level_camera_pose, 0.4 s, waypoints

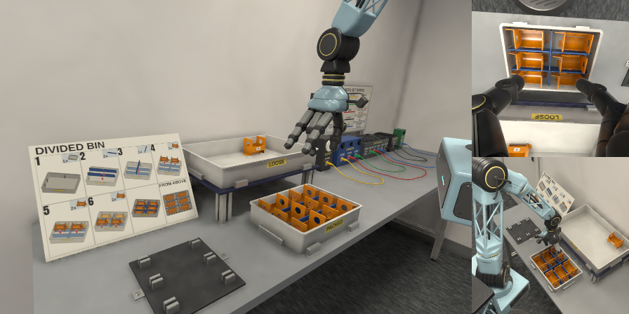R 270 179 753, 0 100 0, -79 0 -61, 79, tips 0 -52 176, 30 125 157, 0 50 178, -30 125 157. Camera 454, 1 28 96, 100 -4 0
R568545438500600500421500439079t500500500i500500500m500500500r500500500

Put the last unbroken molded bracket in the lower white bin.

done
